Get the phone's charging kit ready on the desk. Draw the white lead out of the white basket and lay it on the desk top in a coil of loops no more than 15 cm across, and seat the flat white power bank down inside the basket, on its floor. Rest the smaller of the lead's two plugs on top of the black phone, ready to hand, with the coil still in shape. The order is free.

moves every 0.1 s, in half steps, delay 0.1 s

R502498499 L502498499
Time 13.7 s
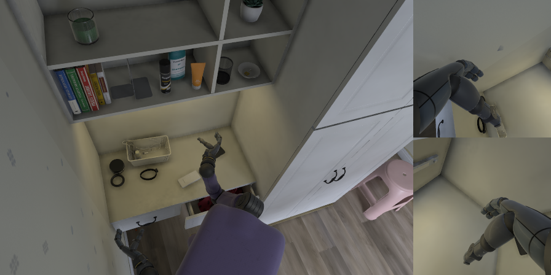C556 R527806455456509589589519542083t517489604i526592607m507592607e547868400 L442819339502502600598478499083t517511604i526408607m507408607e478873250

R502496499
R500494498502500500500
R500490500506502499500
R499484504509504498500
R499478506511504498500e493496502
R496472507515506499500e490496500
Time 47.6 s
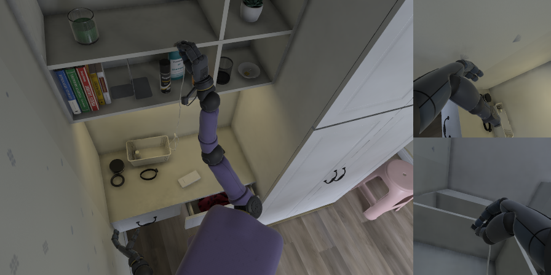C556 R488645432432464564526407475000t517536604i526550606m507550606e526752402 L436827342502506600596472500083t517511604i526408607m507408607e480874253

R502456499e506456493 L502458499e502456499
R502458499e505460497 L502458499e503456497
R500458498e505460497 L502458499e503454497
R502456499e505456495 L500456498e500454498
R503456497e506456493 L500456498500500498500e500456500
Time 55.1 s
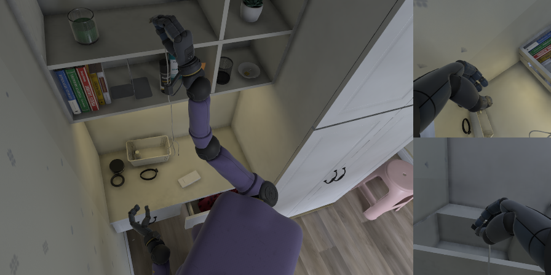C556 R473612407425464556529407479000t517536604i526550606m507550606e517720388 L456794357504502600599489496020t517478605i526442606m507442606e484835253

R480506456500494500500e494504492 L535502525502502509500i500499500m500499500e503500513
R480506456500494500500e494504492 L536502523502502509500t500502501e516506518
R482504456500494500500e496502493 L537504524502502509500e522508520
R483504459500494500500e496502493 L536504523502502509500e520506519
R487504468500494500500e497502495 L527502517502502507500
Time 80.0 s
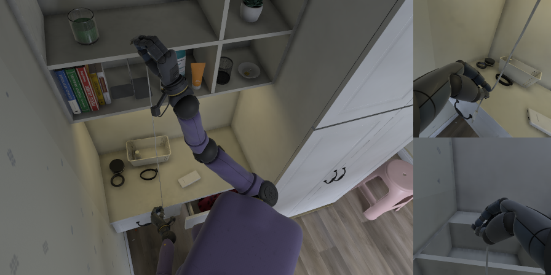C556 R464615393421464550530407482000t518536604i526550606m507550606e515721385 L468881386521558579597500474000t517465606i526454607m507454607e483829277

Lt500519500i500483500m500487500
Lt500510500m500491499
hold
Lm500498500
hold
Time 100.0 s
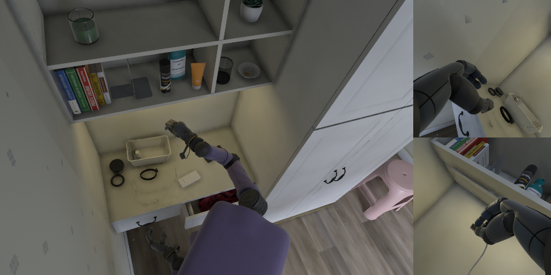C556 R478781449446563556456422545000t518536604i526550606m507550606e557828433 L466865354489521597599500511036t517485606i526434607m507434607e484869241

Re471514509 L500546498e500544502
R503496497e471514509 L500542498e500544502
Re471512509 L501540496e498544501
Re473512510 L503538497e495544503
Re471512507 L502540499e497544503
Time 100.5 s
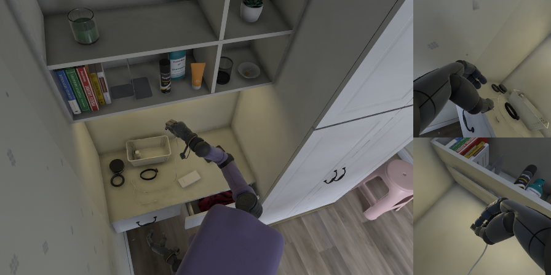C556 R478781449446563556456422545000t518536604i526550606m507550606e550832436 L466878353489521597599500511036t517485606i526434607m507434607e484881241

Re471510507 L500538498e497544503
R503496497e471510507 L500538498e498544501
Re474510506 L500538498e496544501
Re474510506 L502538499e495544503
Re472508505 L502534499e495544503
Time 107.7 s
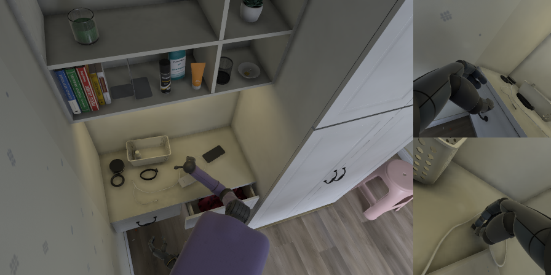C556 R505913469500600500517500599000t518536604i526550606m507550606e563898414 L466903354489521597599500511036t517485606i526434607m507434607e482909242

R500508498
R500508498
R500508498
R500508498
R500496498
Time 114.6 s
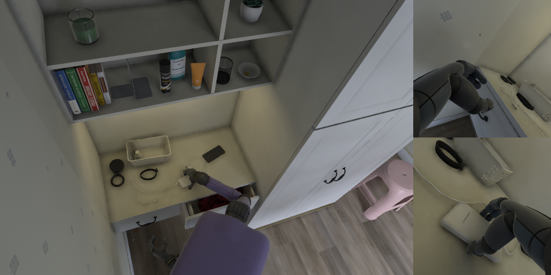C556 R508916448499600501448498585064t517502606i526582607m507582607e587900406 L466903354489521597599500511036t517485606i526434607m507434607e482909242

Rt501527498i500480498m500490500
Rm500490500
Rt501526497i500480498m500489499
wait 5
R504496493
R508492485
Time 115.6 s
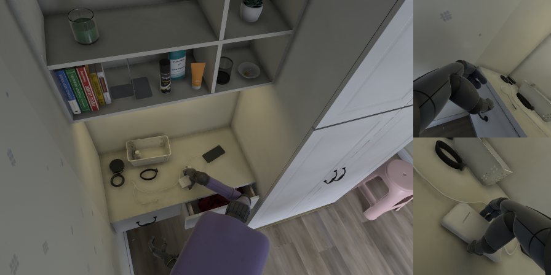C556 R508915447499600501448498585061t517504606i526581607m507581607e587900406 L466903354489521597599500511036t517485606i526434607m507434607e482909242

R510488476
R511484470
R512476466
R510466466
R504448474
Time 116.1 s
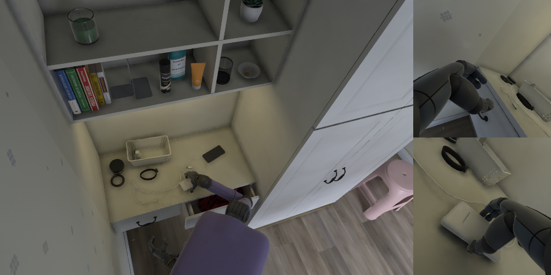C556 R511911440499600502448498585061t517504606i526580607m507580607e589900404 L466903354489521597599500511036t517485606i526434607m507434607e482909242

R496436485
R494442492
R495460495
R499478498
hold
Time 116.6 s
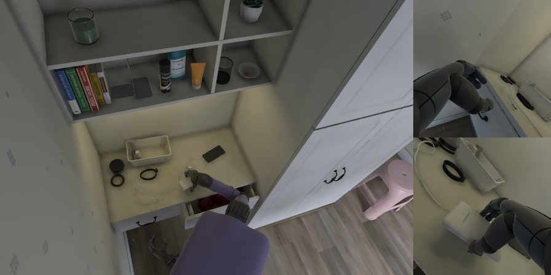C556 R510900438499600502448498585061t517504606i526580607m507580607e584899410 L466903354489521597599500511036t517485606i526434607m507434607e482909242

hold
hold
R485482511504502501500
R465466524509506504500
R447450539513510507500
R437440548517510508500
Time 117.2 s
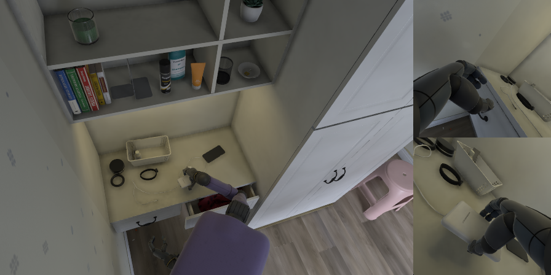C556 R505896442497600506450494587061t517504606i526580607m507580607e576897415 L466903354489521597599500511036t517485606i526434607m507434607e482909242

R431432553518510509500
R431434555518512511500
R427442556514512510500
R422454557511512507500
R419466563501512502500
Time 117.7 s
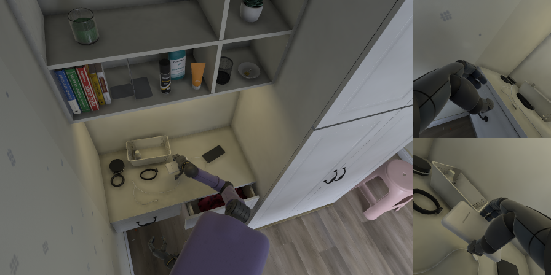C556 R485881458491598520461478589061t517504606i526580607m507580607e554889424 L466903354489521597599500511036t517485606i526434607m507434607e482909242

R416478566492512498500
R415486568486512497500e404442512
R416492566486512497500e407436508
R426494560488512497500
R431496553488510497500
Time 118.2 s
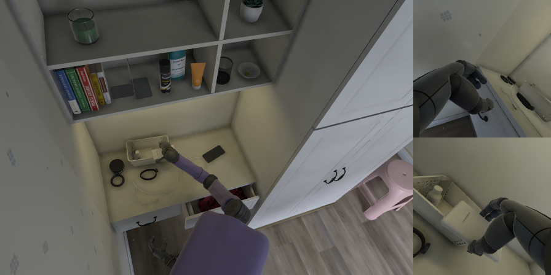C556 R462878476496599512471487595061t517504606i526580607m507580607e530874427 L466903354489521597599500511036t517485606i526434607m507434607e482909242

R439502547490508498500
R451518541490506498500
R460532536490502498500
R473532524492500500500
R487524511496500501500
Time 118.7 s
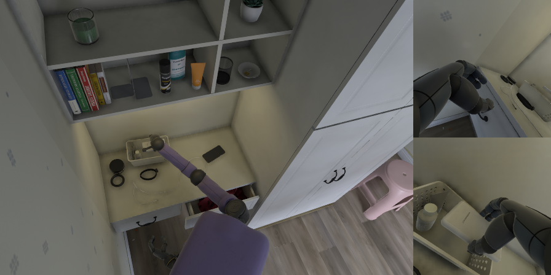C556 R448883488500600503476497597061t517504606i526580607m507580607e516858425 L466903354489521597599500511036t517485606i526434607m507434607e482909242

R495512503
hold
hold
hold
hold
R503498497
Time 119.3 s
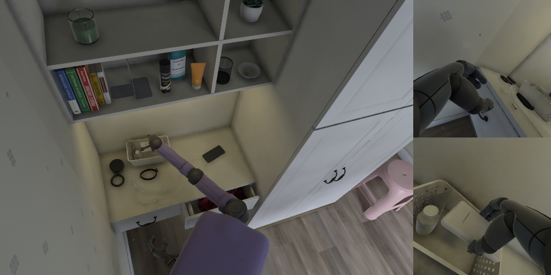C556 R447886489500600502476498597061t517504606i526580607m507580607e515857424 L466903354489521597599500511036t517485606i526434607m507434607e482909242

R502516499
R502534500
R502546500
R500548498
R501550496
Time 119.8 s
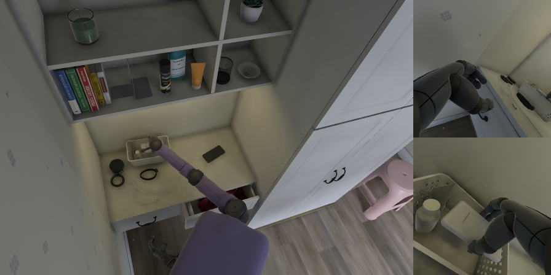C556 R447894490500600502476498597061t517504606i526580607m507580607e515860423 L466903354489521597599500511036t517485606i526434607m507434607e482909242

R501550496
R502548499
R503546497
R503536497
R503522497
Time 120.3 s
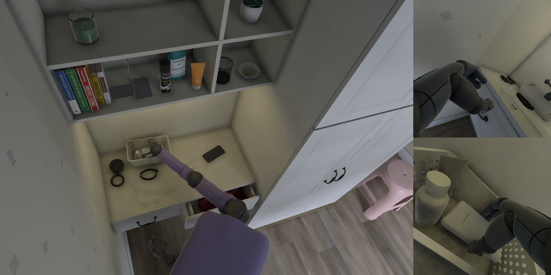C556 R447909490500600501476499597061t517504606i526580607m507580607e514862421 L466903354489521597599500511036t517485606i526434607m507434607e482909242

R503506497
hold
hold
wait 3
R503492495
hold
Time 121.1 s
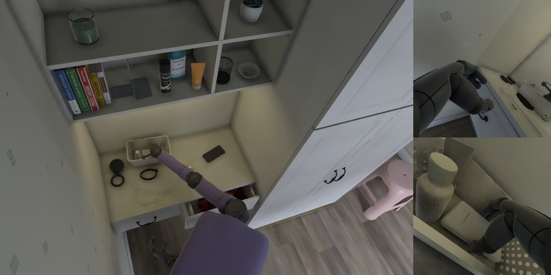C556 R447911490500600502476498597061t517504606i526580607m507580607e514862421 L466903354489521597599500511036t517485606i526434607m507434607e482909242

hold
hold
R503496497
R503498497
R503502495
R503504495
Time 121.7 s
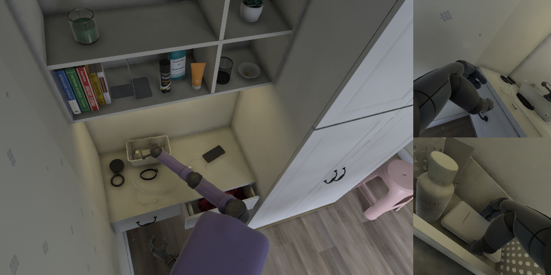C556 R447912490500600502476498597061t517504606i526580607m507580607e514863421 L466903354489521597599500511036t517485606i526434607m507434607e482909242

R503506497
R503504497500500500500
R503506495
R503506495
R503506497
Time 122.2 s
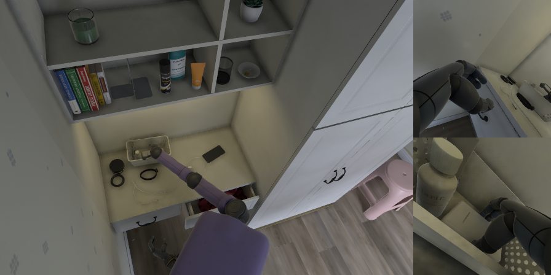C556 R447915490500600501476499597061t517504606i526580607m507580607e513862421 L466903354489521597599500511036t517485606i526434607m507434607e482909242

R503504497
R503494495
hold
hold
hold
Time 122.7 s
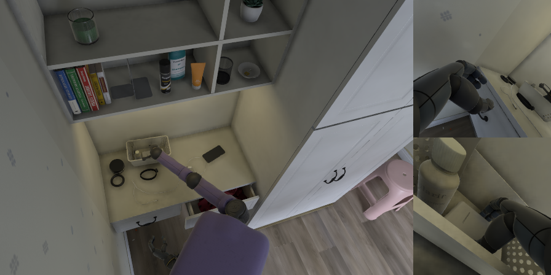C556 R447916490500600501476499597061t517503606i526580607m507580607e513862420 L466903354489521597599500511036t517485606i526434607m507434607e482909242

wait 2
Rt500525498i500482499m500490500
R503496497t500512500i500491500m500495500
Rt500499500i500501500m500501500
Rt500498500i500502500m500502500
Rt500496500i500504500m500504500
Rt500493500i500506500m500506500
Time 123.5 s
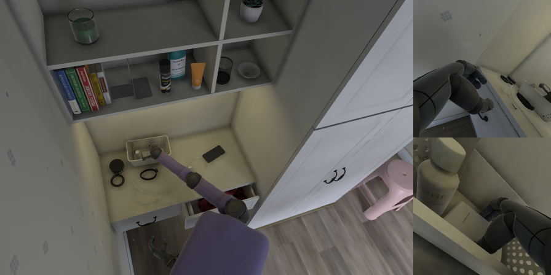C556 R446916490500600501476499597067t516500606i526583607m507583607e512861420 L466903354489521597599500511036t517485606i526434607m507434607e482909242

Rt500493500i500504500
Rt500496500i500501500m500502500
hold
Ri500499500m500499500
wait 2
R505478495
R505456495
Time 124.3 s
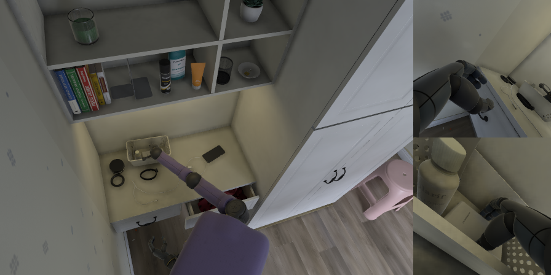C556 R446915490500600501476499597076t516494606i526586607m507586607e513862421 L466903354489521597599500511036t517485606i526434607m507434607e482909242

R505436497
R503424497
R503418497
R505418495
R510414492500496500500
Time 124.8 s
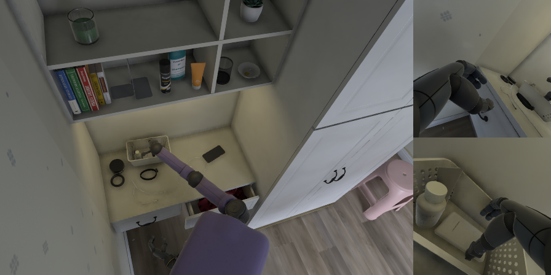C556 R447898490500600502476498597076t516494606i526586607m507586607e515861423 L466903354489521597599500511036t517485606i526434607m507434607e482909242

R515412491502490500500
R516428492504488501500
R514450493504490501500
R510474494
hold
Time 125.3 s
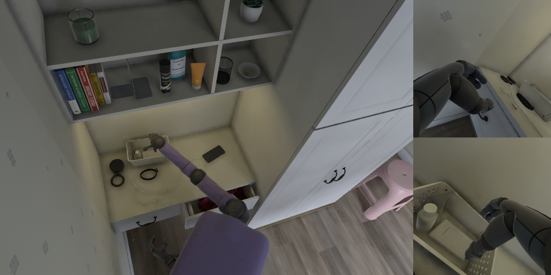C556 R450880489499600504469496595076t516494606i526586607m507586607e518860426 L466903354489521597599500511036t517485606i526434607m507434607e482909242

hold
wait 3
R500498498
hold
R500496498
hold
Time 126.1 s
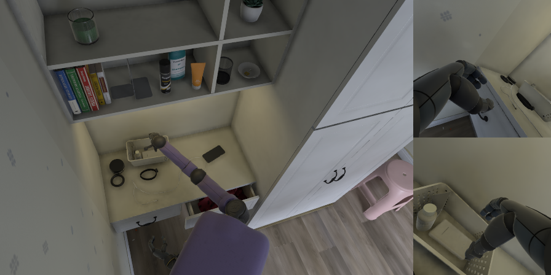C556 R450880489499600504469496595076t516494606i526586607m507586607e518860426 L466903354489521597599500511036t517485606i526434607m507434607e482909242

hold
R518498494498478500500t500505500i500494500m500494500
R536498488497454497500t500511500i500488500m500488500
R560502484497432497500i500488500m500488500
R574504477498416500500t500509500i500489500m500489500
R582506475500408500500t500510500i500489500m500489500
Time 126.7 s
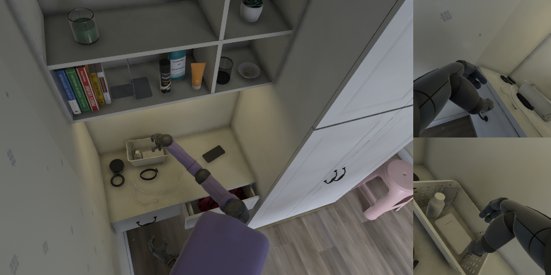C556 R458881486499600501436499577055t517504606i526575607m507575607e533869431 L466903354489521597599500511036t517485606i526434607m507434607e482909242

R585508473500406500500t500510500i500495500m500495500
R585512471500406500500i500495500m500495500
R585516471500406498500i500495499m500497499
R580518474500406498500i500498500m500498500
R576520477499404498500t501505499i500495499m500497499
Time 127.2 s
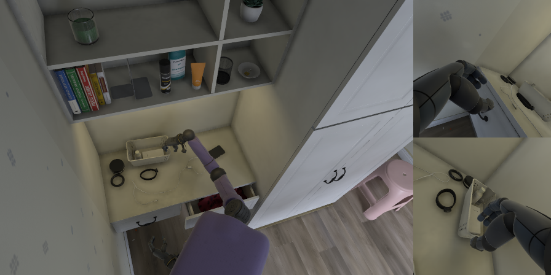C556 R481885480499600501400499501035t517514606i526565606m507565606e551871436 L466903354489521597599500511036t517485606i526434607m507434607e482909242

R568524482498406500500t500500499i500501500m500501500
R562528482500406500500t500499500i500501500m500501500e500464516
R557530485500406498500t500498500e497452520
R554530489500408498500e491446520
R545528492500422500500e485454513
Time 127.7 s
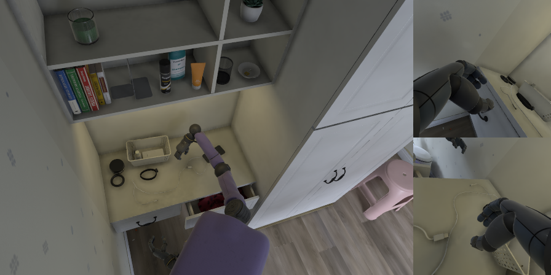C556 R497892475499600499435499424035t517515605i526565606m507565606e553861441 L466903354489521597599500511036t517485606i526434607m507434607e482909242

R535524492502436500500e479468509
R531522493502442500500e481472503
R531524491502442499500e486472505
R533524492502444499500e494474507
R535526490500444500500e497480505
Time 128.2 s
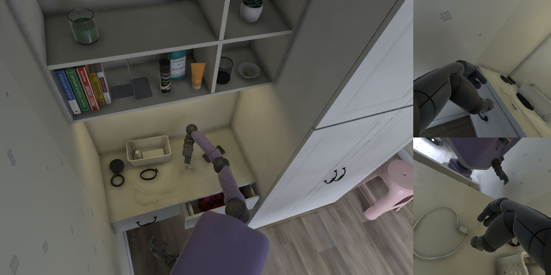C556 R506900474500600499489499401035t517515605i526566606m507566606e550853442 L466903354489521597599500511036t517485606i526434607m507434607e482909242

R535528490500446500500e501488504
R533526490502448499500e505494503
R525520490502460499500e506500501
R514506493500480500500
R505500495
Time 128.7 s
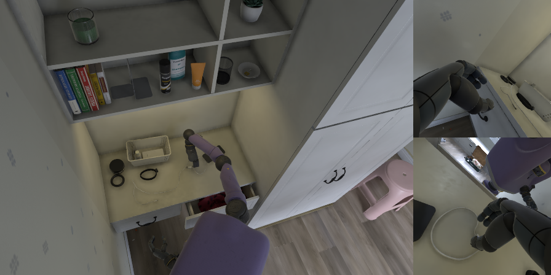C556 R514907472500600499532499405035t517515605i526566606m507566606e553852443 L466903354489521597599500511036t517485606i526434607m507434607e482909242

hold
hold
R490510489
R483524486500502498500
R487528486
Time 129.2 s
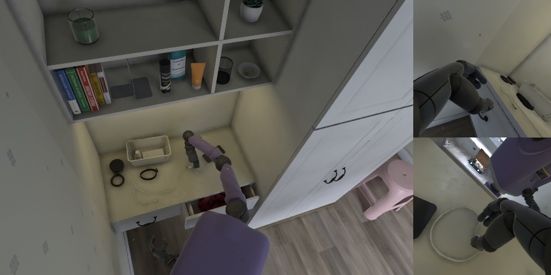C556 R512910471501600498532498405035t517515605i526566606m507566606e551853443 L466903354489521597599500511036t517485606i526434607m507434607e482909242

R496522493502502500500
R501514496
R500508498
R500504498
hold
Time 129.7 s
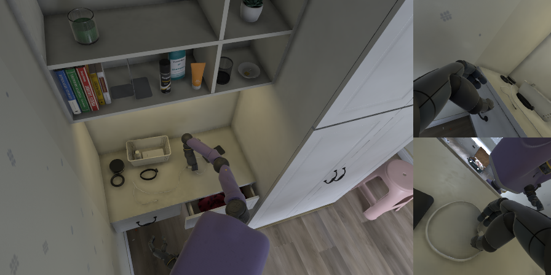C556 R512914471501600499531499405035t517515605i526566606m507566606e550855442 L466903354489521597599500511036t517485606i526434607m507434607e482909242

hold
hold
R501496496
R501500496
R501504496
R501506496
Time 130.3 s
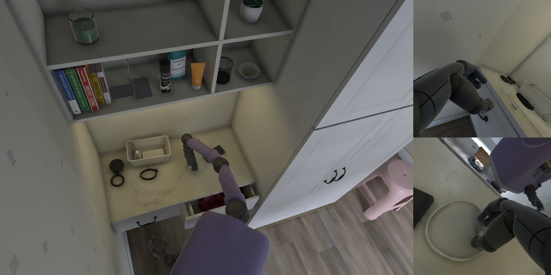C556 R512915471501600499531499405035t517515605i526566606m507566606e550856442 L466903354489521597599500511036t517485606i526434607m507434607e482909242

R501506496
R501506496
R501506496
R501504496
R501496496
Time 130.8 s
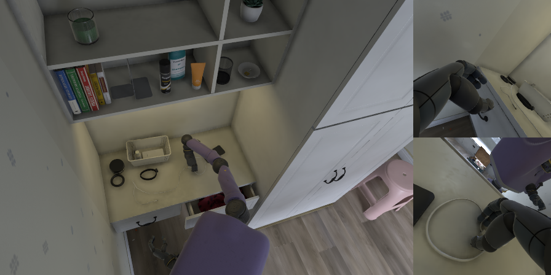C556 R512917470501600499531499405035t517515605i526565606m507565606e549856441 L466903354489521597599500511036t517485606i526434607m507434607e482909242

hold
hold
hold
hold
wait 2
R500496498e492492500
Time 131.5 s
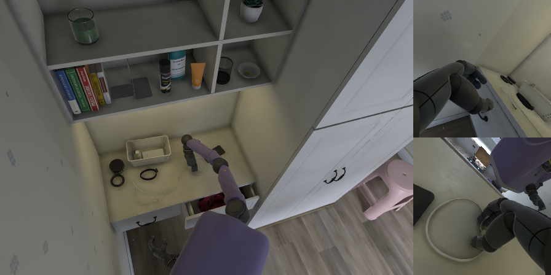C556 R512917470501600499531499405035t517515605i526565606m507565606e549856441 L466903354489521597599500511036t517485606i526434607m507434607e482909242

Re491486502
hold
Re493486502
hold
Re491482502
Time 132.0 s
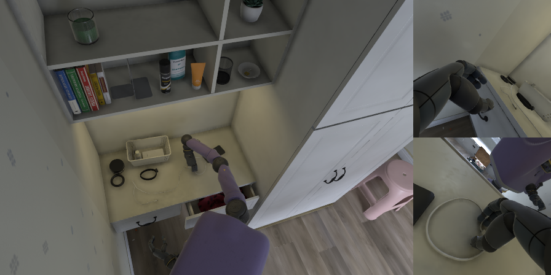C556 R511917471501600499531498405035t517515605i526566606m507566606e548853442 L466903354489521597599500511036t517485606i526434607m507434607e482909242

hold
R502496499e489484502
Re487484501
hold
Re488486499
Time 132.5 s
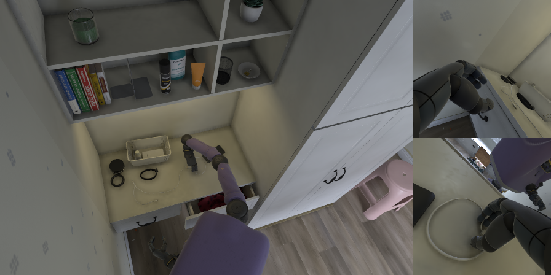C556 R512917471501600499531498405035t517515605i526566606m507566606e547849443 L466903354489521597599500511036t517485606i526434607m507434607e482909242

hold
Rt500495500i500505500m500505500e488486497
R503496497500514502500t500483500i500517500m500517500
R504496499500534502500t500478499i500526499m500526500
R508498500500554502500i500522500
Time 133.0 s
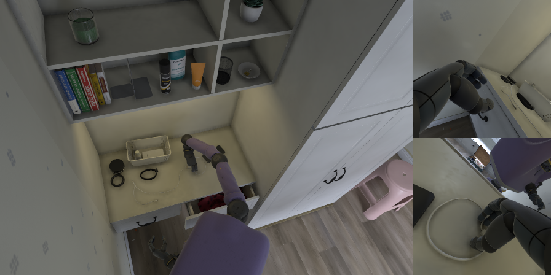C556 R512917471500600498524498403054t517506606i526575607m507575607e548846443 L466903354489521597599500511036t517485606i526434607m507434607e482909242

R508498500500568500500t500487499
R508496500500576502500i500504500e559490510
R508496502500576502500e566486508
R508496502500576502500e571486505
R508496502498576501500
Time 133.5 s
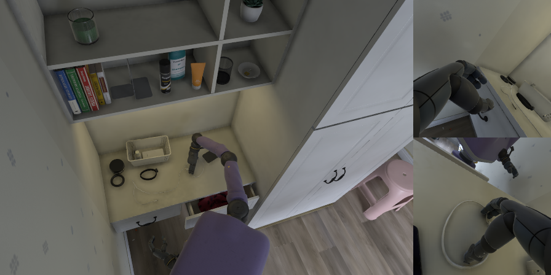C556 R513917472500600499461499408083t517489604i526592607m507592607e565843445 L466903354489521597599500511036t517485606i526434607m507434607e482909242

R507494504500578502500
R506496501500576502500
R506496501500576502500
R503496503500576502500
R503496505500576502500
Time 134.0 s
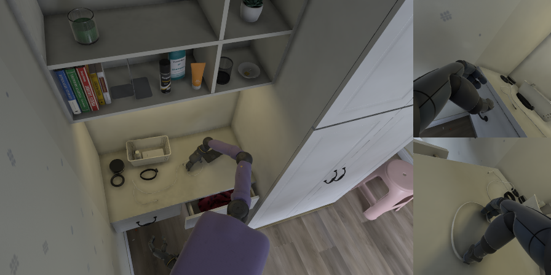C556 R515917473499600499410499456083t517489604i526592607m507592607e586840443 L466903354489521597599500511036t517485606i526434607m507434607e482909242

R503496505500574502500
R503496503500564502500
R501496502500552502500
R501496502498546501500
R500496500498544501500
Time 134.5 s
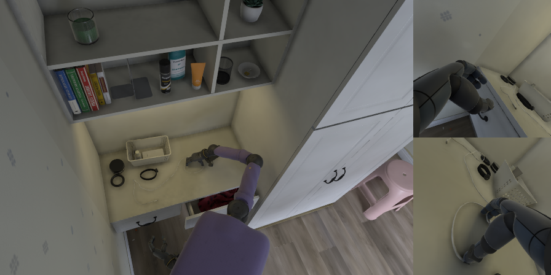C556 R515917475498600500401498513083t517489604i526592607m507592607e595839439 L466903354489521597599500511036t517485606i526434607m507434607e482909242

R500496500500542500500
R500496500500542500500
R501496502500542502500
R501496502500542502500
R501496502500544500500
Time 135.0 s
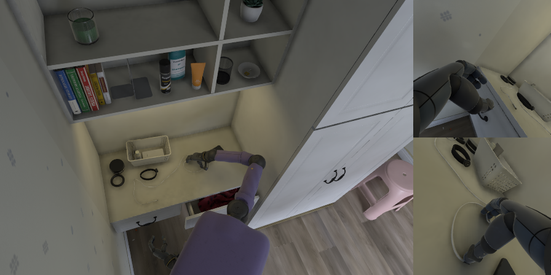C556 R515917475498600501413498549083t517489604i526592607m507592607e597838438 L466903354489521597599500511036t517485606i526434607m507434607e482909242

R500496502500546500500
R500496502500552502500
R499496504500562502500
R499496504500570500500
R498496501500576500500
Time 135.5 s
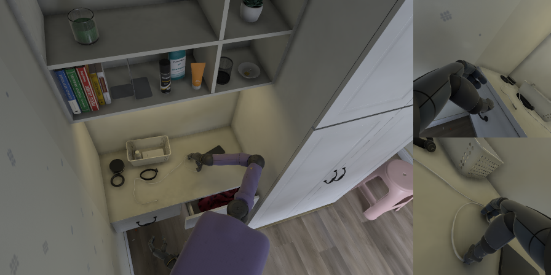C556 R515917477499600501447498585083t517489604i526592607m507592607e593839440 L466903354489521597599500511036t517485606i526434607m507434607e482909242

R498496501500578502500e448504520
R500496502500576502500
R499494504500576502500
R501498502498578500500
R500496502500578500500e427502513
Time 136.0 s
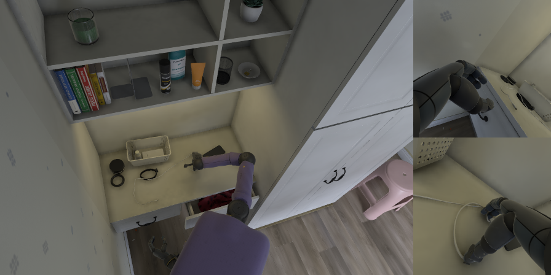C556 R515917478500600502515499599083t517489604i526592607m507592607e579840444 L466903354489521597599500511036t517485606i526434607m507434607e482909242

R500498500500578500500
R501496502500576500500
R502498500500576500500
R500498498500576502500
R500498498500578502500e437504497
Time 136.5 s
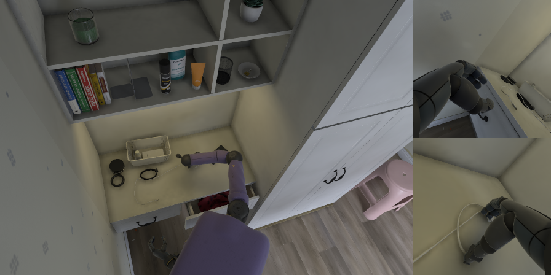C556 R514917479502600501576498565083t517489604i526592606m507592606e562842445 L466903354489521597599500511036t517485606i526434607m507434607e482909242

R500496498500578502500
R498494500500576502500
R500498498500576500500
R500496498500576500500
R501496496500568502500
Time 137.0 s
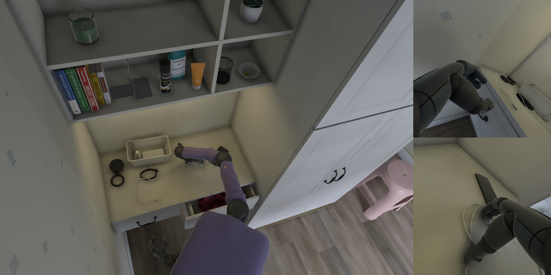C556 R514917479502600500600498499083t517489604i526592606m507592606e548846443 L466903354489521597599500511036t517485606i526434607m507434607e482909242

R501496496500550502500
R500496498500532500500
R500498498500524500500
R502498499500524500500
R501498496500524500500e475498492
